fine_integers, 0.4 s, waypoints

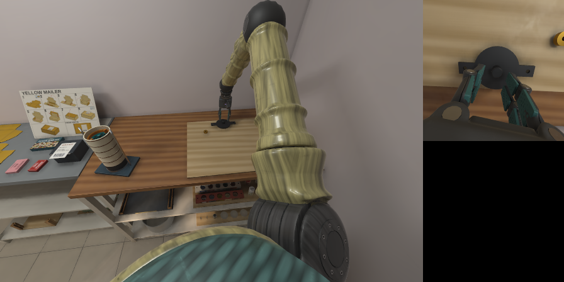R 696 -749 69, 0 0 -100, 78 63 0, 46. Base. Head -44 43. Camera 109 -59 678, 53 -51 -68, -69 -72 0
69624,-74892,6858,13508,28354,34,4610,0,0,0,-7667,7506

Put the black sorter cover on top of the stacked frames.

69914,-74826,4243,13504,28342,26,4612,6,-8,5,-7662,7506
